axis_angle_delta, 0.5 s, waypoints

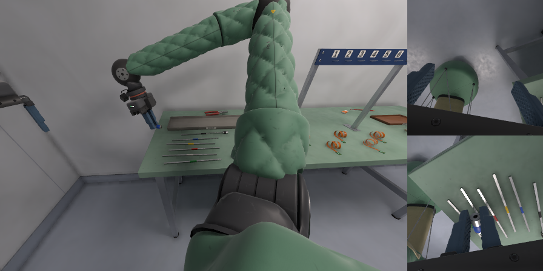R 529 -417 944, -26 -9 -96, 33 -95 0, 15. L 636 -88 1041, 0 0 -100, 0 -100 0, 110. Camera 103 -81 1231, 40 -73 -56, -87 -48 1

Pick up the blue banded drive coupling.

right position: 1.9 1.3 -11.0; rotation: 0.12 -0.09 0.99 2.8; gripper: 0.0
left position: 0.0 -0.1 0.0; rotation: -0.75 -0.66 -0.04 0.1
